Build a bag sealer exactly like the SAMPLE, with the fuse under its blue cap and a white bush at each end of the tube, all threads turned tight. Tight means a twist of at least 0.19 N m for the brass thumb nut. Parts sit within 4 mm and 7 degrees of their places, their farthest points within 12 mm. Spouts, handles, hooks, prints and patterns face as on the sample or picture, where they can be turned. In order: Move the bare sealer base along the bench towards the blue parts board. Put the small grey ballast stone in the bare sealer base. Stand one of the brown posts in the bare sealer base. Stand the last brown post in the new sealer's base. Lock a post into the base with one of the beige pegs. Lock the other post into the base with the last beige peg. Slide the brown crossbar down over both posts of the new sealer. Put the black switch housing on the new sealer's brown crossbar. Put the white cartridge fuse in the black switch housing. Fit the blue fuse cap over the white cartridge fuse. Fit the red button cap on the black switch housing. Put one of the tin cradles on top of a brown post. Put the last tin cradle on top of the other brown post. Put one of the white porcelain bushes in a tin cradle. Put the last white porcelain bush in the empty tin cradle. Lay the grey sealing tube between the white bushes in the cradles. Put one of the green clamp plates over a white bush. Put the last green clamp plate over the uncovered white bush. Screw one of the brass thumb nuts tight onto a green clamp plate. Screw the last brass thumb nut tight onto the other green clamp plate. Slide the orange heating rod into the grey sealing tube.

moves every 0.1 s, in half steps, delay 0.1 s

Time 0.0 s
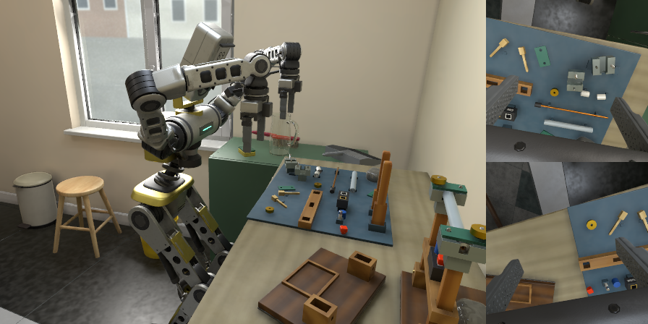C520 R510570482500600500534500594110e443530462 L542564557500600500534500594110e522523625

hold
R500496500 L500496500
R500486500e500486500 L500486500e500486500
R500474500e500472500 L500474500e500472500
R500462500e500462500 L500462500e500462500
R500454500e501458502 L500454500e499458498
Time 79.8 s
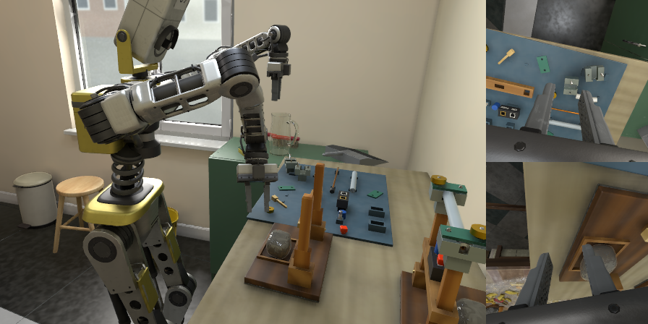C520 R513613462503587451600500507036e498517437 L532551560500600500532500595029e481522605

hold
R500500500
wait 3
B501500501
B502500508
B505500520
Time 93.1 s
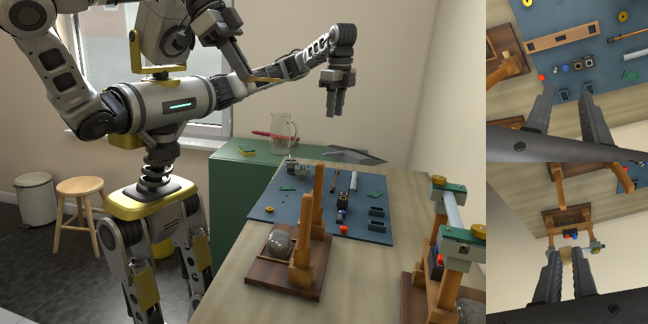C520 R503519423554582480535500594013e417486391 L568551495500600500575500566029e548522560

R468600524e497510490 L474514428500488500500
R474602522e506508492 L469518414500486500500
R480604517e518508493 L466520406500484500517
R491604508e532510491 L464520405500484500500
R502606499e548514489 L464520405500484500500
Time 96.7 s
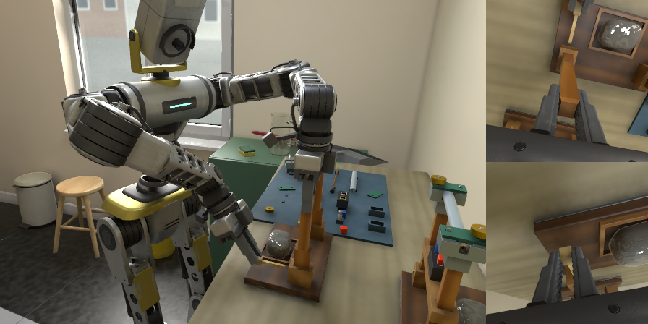C520 R511618417553582480535500594013e450533376 L535580408501600500535500594018e536524480

R502500499502498499500
R509498498 L497510500
R513498497 L496520501
R517500496 L494528502
R519502495 L494538502
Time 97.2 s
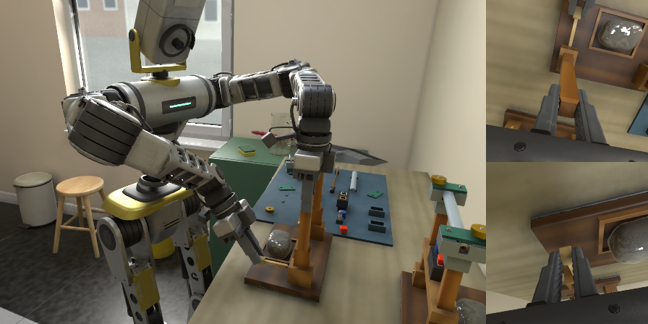C520 R514618416554582481534500594013e450533377 L535580408501600499534500594018e537524481

R519502492
R522500489 L496540501
R528500487
R529498488
R531498487
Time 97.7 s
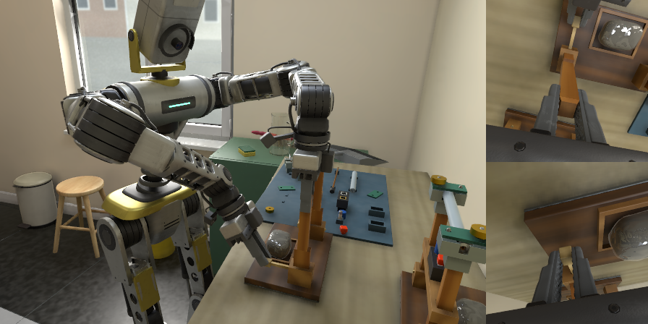C520 R517618415553583481534500594013e452533377 L535580408502600499534500594018e537524481

R532498486
R532498486
R531500487
R531500487
R531500487
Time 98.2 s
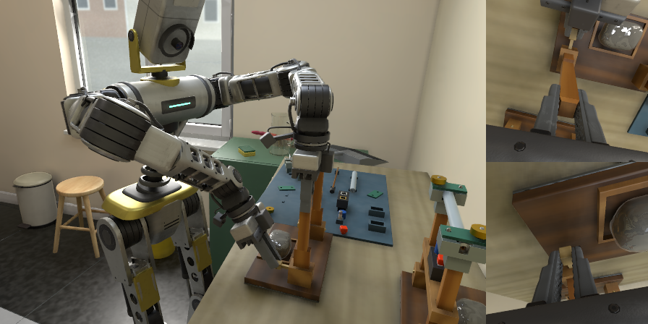C520 R523618413553582481534500594013e454532379 L535580408502600499534500594018e537524481

R531500487
R529500488
hold
R515500493
hold
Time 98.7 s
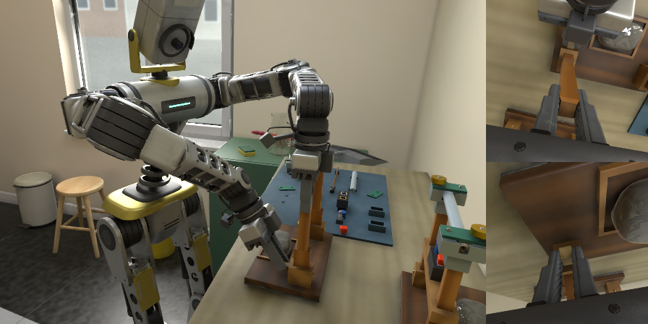C520 R526618412553583481534500594013e455532380 L535580408502600499534500594018e537524481

hold
R507498496
R502498499500500497516 L498536501
L498520501
L500504500
R500502500 L497500497
L495500497
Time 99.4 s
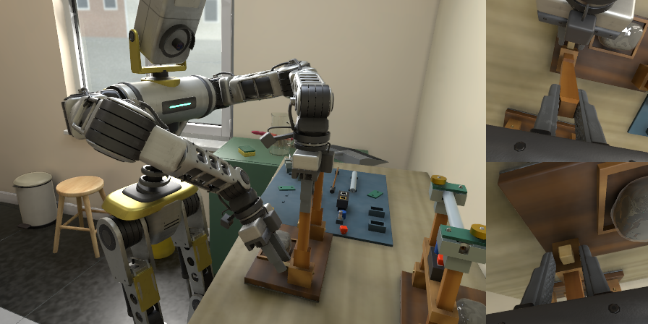C520 R527618411554582481534499594029e455532379 L535580408501600499534500594018e537524481

L493500498
L493500498500500503526
hold
hold
hold
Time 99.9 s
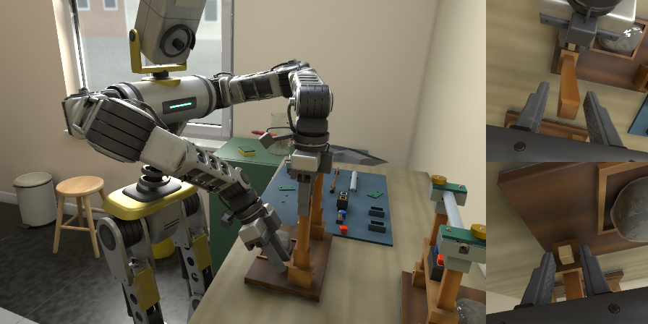C520 R527618412554582481534499594029e455533379 L534580408501600500535500594044e536524480

hold
hold
R490486501
R477470501500500503500
R464454486501500507500
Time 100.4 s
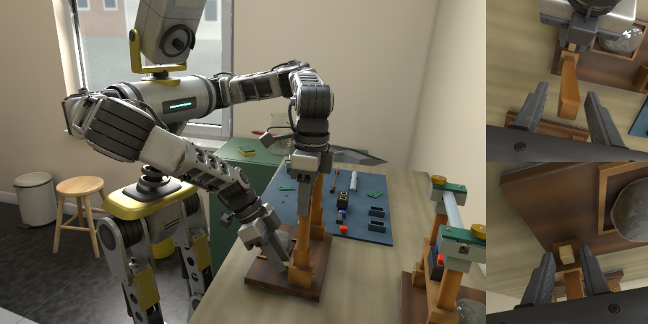C520 R526617412554582481534499594029e454532379 L534580408500600500535500594044e536524480

R452444467505502512500
R443436454506504516500e420450476
R439432449505504519500e411456478 L500500500
R438430448507504520500
R438428448508504519500
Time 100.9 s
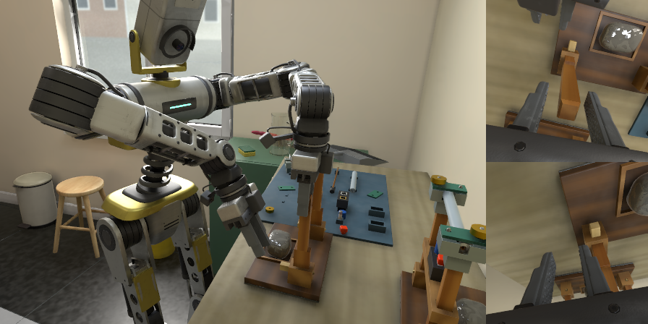C520 R512601402544588483536500593029e436519374 L534580408500600500534500594044e536524480

R435430447508504519500
R435430447508502519500
R437428446507502520500
R437428446507504520500 L500498500
R435428447508504519500 L500484500
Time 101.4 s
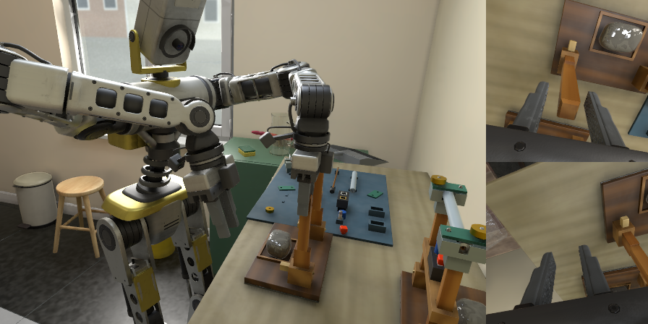C520 R494581388527596489539500592029e413513372 L534580408500600500534500594044e536524480

R435426447508504519500e451492510 L500464500
R437426446507504520500 L500444500
R437428446507504520500 L498432501
R440434451507504518500 L500440506500498500500
R447442456506504516500 L497458515500494500500
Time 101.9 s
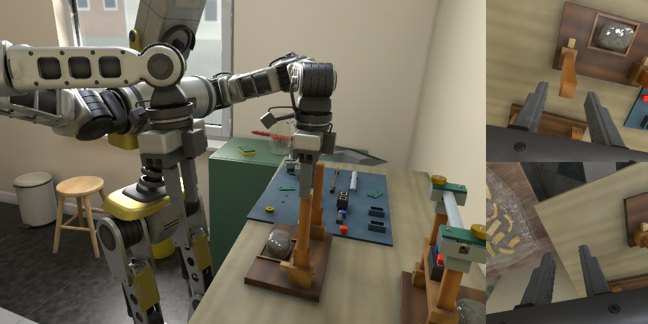C520 R477561374510599496542500591029e400512374 L534568408500600500534500594044e534519480

R462456467504502515500 L495484538500486500500
R476470478503502510500 L495506559500478500500
R488484489 L493526579500470500500
L489538593500466500500e548490585
L487544597501464502500
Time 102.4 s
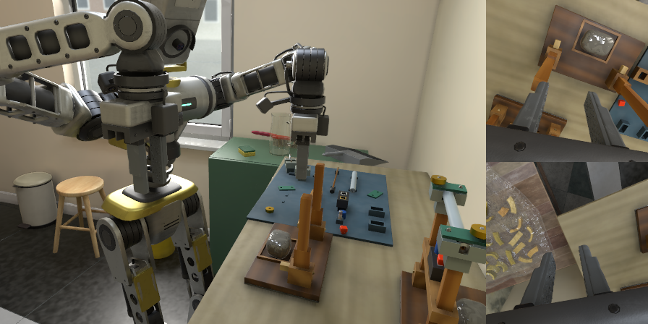C520 R468550366500600500544500590029e398511375 L533566421501600500518500598044e542515492

L487546597501464502516
L487546597501464502500
L489544598501464502500
L490544597501464502500
L495546593500462500500
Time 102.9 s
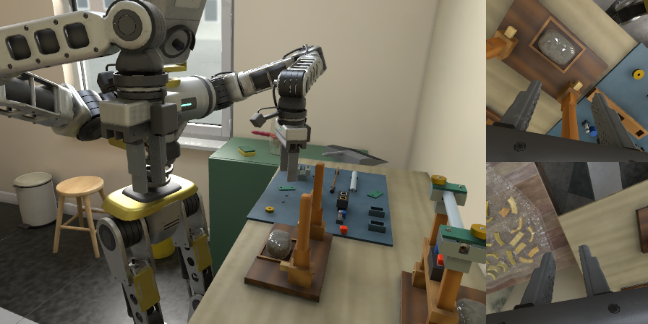C520 R468550366500600500544500590029e398511375 L529578448500600500484500599060e551515516

L505548584500462500500e509512576
L515546577501464502500
L525546570501464502500
L534546563503462500500
L543546555502462499500
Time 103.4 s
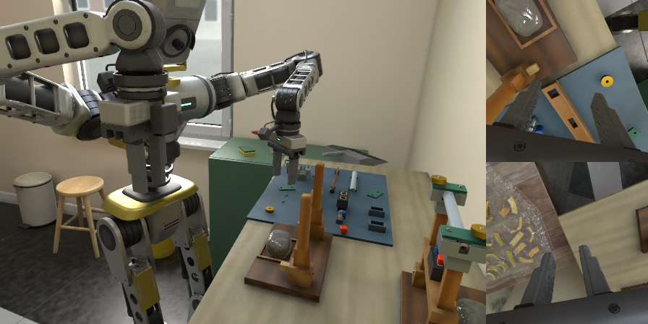C520 R468550366500600500544500590029e398511375 L533592472500600500447500585060e554522541

L550546550500464500500
L552546550500464500500
L552546550500462500500
L554544549500462500500e486522548
L553544547500464500500e485516541
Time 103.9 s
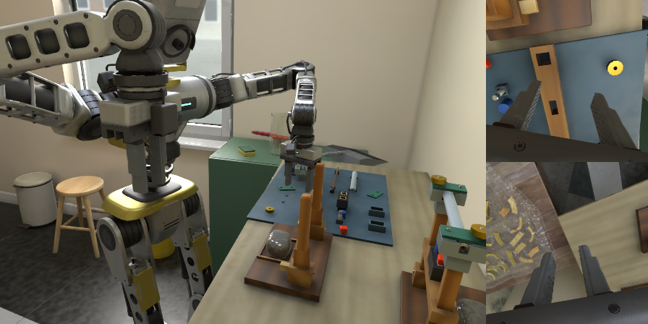C520 R468550366500600500544500590029e398511375 L545604485500600500423500563060e552529554

Re500494503 L549540543502468499500e487520534
L542536538502472499500e490526529
L532528528500478500500e491524526
L521518519499486498500
L511508509500492500500
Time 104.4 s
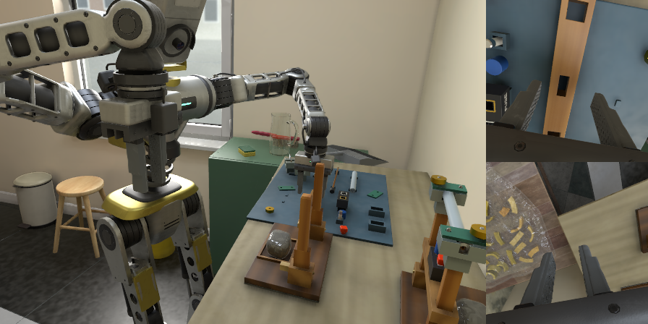C520 R468550366500600500544500590029e398510376 L558615497500600500407500537060e548536564

hold
hold
hold
hold
L499518498
L499534498500500497500
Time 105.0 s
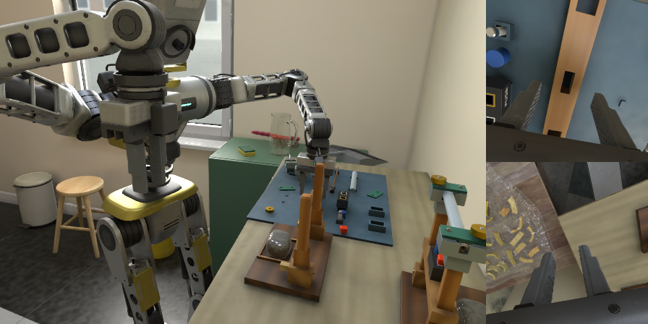C520 R468550366500600500544500590029e398510376 L559615497500600500406500535060e548536565

L500544500
L500544500
L500532500
L499518498
hold
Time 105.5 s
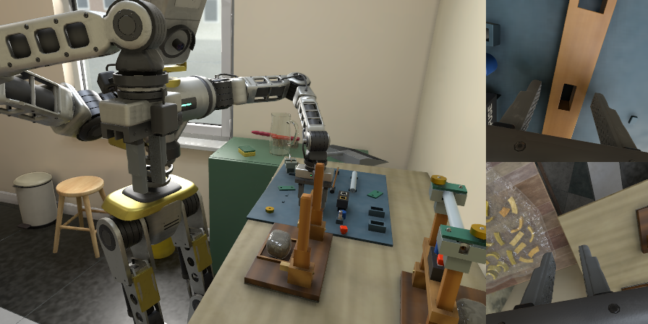C520 R468550366500600500544500590029e398510376 L558626497501600500406501535060e550539561

hold
L501500502500500500460
L501500502500500500460
L500500500500500500460
L500500500500500500490
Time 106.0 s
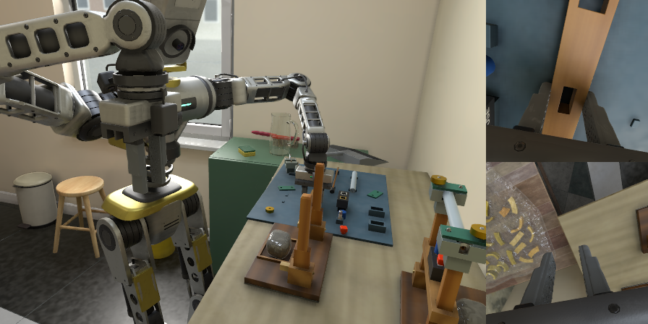C520 R468550366500600500544500590029e398510376 L558626497501600500406501535037e550539561

L500500500500500500490
L500500500500500500490
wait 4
L500482500
L500460500
L499434498
L496416498
L487408490
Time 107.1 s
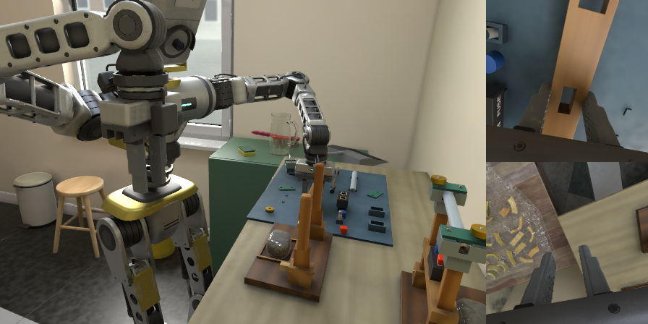C520 R468550366500600500544500590029e398510376 L558616497501600500406501535036e548536565

L472408482e497470500
L452414470e504464483
L437424459
L430432451
L429436447
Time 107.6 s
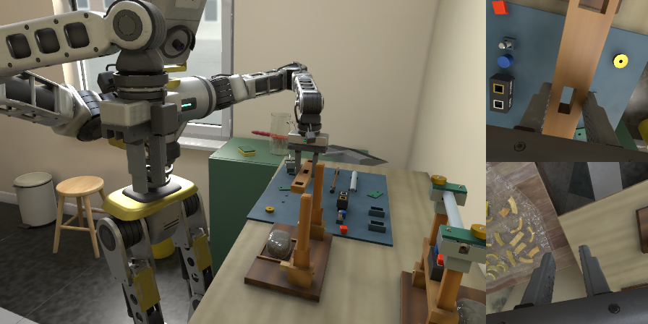C520 R468550366500600500544500590029e398510376 L546592489501600500406501535036e549527559

L440438438500498503500
L455440425e512448417
L478442414
L495446407
L511450404500498500500
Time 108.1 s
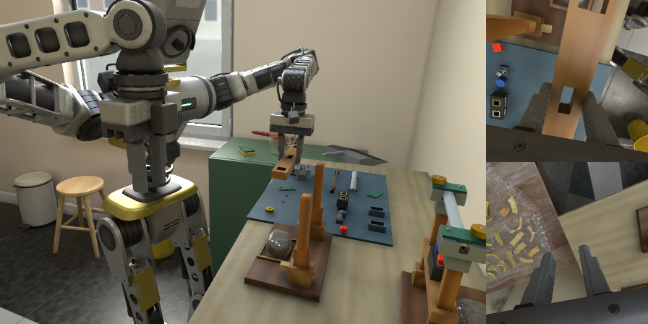C520 R468550366500600500544500590029e398510376 L535577472500600501406500534036e552517541

L521454404
L526456403
L524458404
L524466410e476484418
L521476420
